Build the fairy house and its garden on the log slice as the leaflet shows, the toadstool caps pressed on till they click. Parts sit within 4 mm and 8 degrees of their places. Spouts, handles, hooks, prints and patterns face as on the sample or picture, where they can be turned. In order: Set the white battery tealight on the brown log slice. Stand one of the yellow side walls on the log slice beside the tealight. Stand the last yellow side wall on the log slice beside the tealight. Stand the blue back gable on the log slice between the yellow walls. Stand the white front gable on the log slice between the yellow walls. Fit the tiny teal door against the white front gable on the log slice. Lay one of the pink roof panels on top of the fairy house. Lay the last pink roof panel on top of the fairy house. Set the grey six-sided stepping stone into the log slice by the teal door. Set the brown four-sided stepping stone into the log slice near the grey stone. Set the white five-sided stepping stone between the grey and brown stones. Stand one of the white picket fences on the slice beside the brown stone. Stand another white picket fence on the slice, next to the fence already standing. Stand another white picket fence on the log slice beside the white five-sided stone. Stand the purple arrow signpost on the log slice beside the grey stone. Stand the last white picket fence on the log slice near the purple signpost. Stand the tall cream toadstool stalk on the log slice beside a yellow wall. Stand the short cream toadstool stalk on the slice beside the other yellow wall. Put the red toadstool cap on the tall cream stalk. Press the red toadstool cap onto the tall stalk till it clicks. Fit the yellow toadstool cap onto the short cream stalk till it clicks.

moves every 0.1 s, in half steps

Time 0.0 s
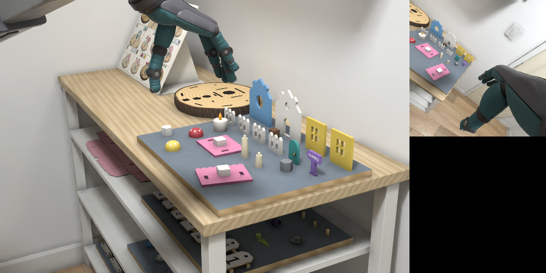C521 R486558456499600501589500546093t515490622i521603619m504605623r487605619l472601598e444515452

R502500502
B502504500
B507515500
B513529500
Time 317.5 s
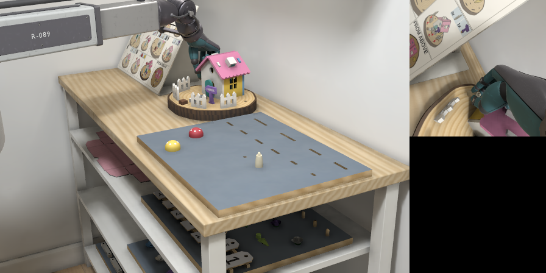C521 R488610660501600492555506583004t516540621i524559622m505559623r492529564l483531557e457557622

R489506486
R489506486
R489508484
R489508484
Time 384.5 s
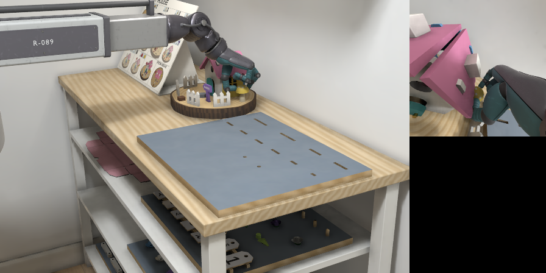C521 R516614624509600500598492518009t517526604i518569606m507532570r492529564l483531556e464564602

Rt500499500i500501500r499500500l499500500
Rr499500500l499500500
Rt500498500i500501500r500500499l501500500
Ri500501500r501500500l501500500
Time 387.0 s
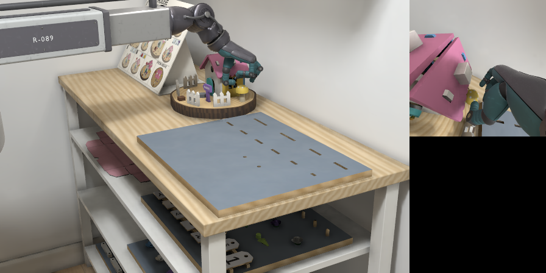C521 R517609623504600500598496518020t516521605i517575606m507536586r492531578l482532570e467559602

Ri501495500
R502502498t501504499i501495500
Rt500503500i500495500
R502502500t500503500i500495499
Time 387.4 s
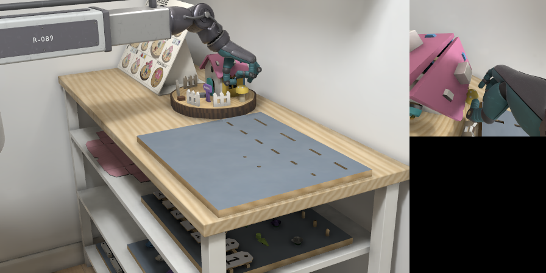C521 R517609623504600500598496518013t517525604i518570606m507536586r492531578l482532570e466559602

R502504500i500495499
Rt501503500i501495499
R502502500t500503500i500495500
R502502500t500503500i501495500
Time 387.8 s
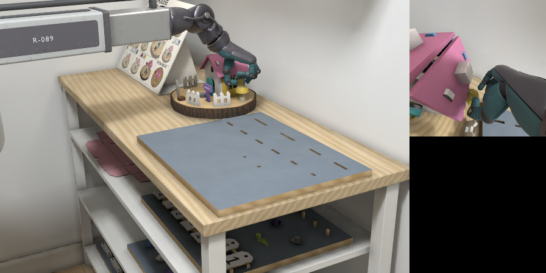C521 R517610623504600500598496518005t518529604i518563605m507536586r492531578l482532570e467559602

R502504500t500503500i501495499
Rt500503500i501495499
R500506498t500504499i501495498
R500510498t500504500i501495499
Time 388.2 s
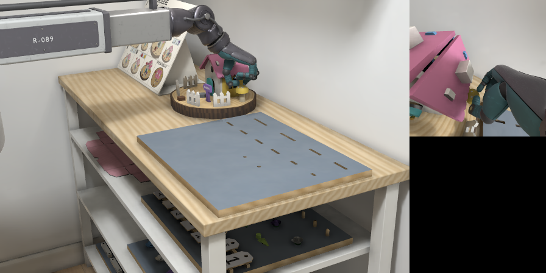C521 R517610624504600500598496518000t517533604i519557604m507536586r492531578l482532570e467560602

R502510500t500504500i500496499
R502512500t500504500
R502514500t500504500
R502518500t500503501
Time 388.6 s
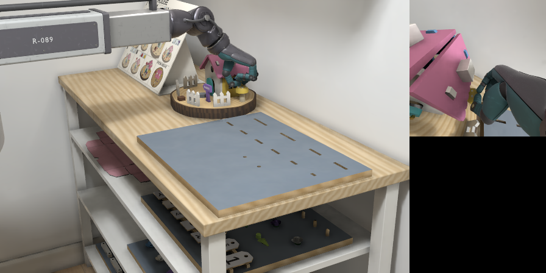C521 R517611623505600500598495518000t517538602i520553602m507536586r492531578l482532570e467561602

R500520500t501503501
R500522498t501503502
hold
R502522500t501502503
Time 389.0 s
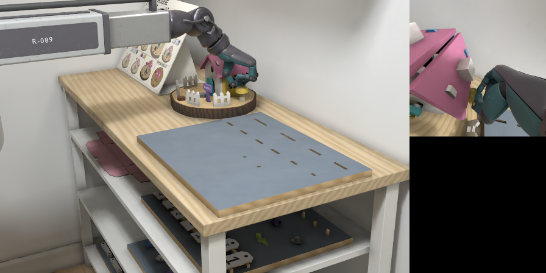C521 R517611623505600500598495518000t517541601i520553601m507536586r492531578l482532570e467561601

Rt501502503
hold
hold
R500524500
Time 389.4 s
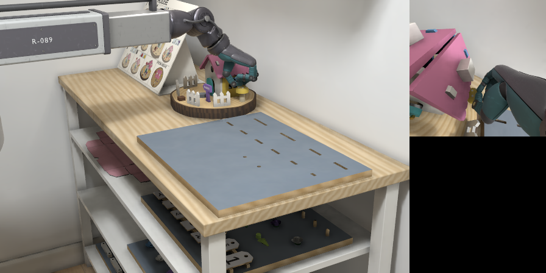C521 R517611623505600500598495518000t517542601i520554601m507536586r492531578l482532570e467561602

R500528500t501499502i500499501
R502530500t502505498i501494497m500499497r500499497l501500498
R502532500t502511495i502489494m500498496r500499496l502499496
Rt503513495i503488494m500498496r500499496
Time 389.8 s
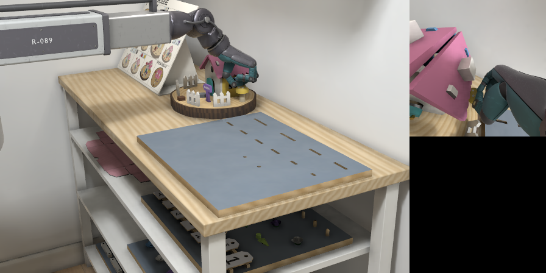C521 R517612624505600501598495518000t517543598i521552598m507534583r492531575l483532567e467562602

Rt503511497i502490496m500498496r500499496l502499496
Rm500498496r500499496l501499496
Rm500499496r500499496l501499496
R502524498m500499497
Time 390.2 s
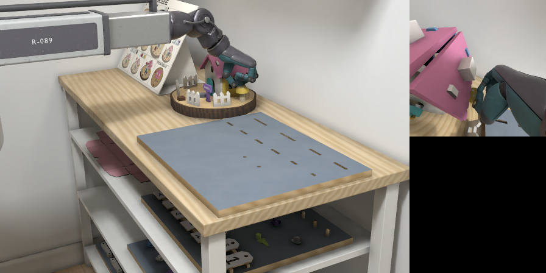C521 R517612624505600501598495518000t517543598i520552598m507533579r492529571l483530563e467562602

R500512498t502503502i500498501m500501500r499500500l500500501
R500494498t500488508i497514506m500501503r499501503l500500503
R502464500498500502500t499479508i496522506r500500505l499502506
R500432498t499477506i497523505m500501503r500501504l499502505
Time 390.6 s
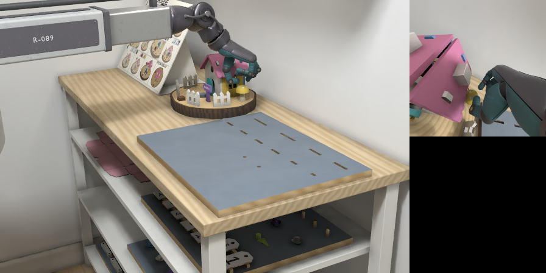C521 R517606624504600500598496518008t516528606i518568604m507534581r492530575l482531566e467558602

R500412498500500502500i498514502m500501503r500501503l500501505
R500406498499500504500t500493500m499503505l500501502
R500404500499500504500r500501501l500501502
R500408500501500504500l500501502
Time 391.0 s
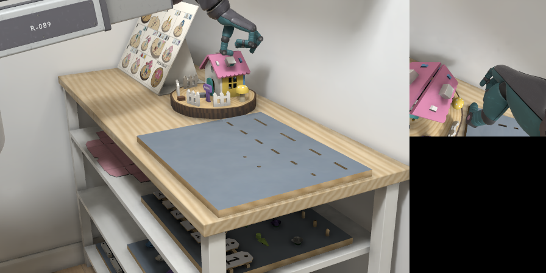C521 R516585624501600500598499518024t516518606i516578606m506536586r492531578l482532569e468541602

R500416498501500504500
R500430498499500504500m500500501
R502458500
R502484500
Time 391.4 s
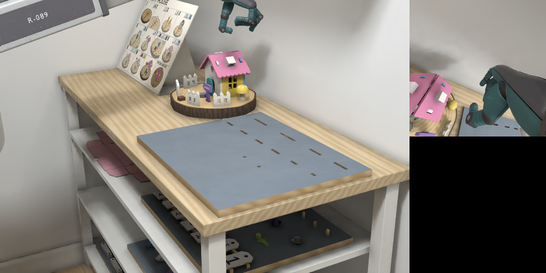C521 R516573623499600499598501518024t516518606i516578606m506536587r492532578l482532570e469527602

hold
hold
R502500500
hold
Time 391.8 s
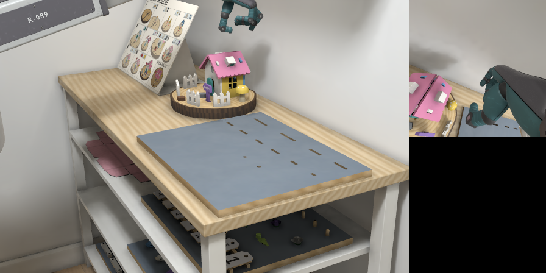C521 R516572623499600499598501518024t516518606i516578606m506536587r492532578l482532570e469527602

hold
hold
hold
hold
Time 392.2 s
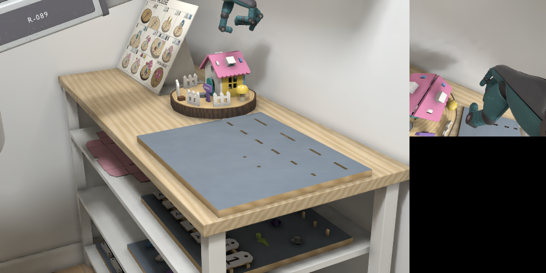C521 R516572623499600499598501518024t516518606i516578606m506536587r492532578l482532570e469527602

done
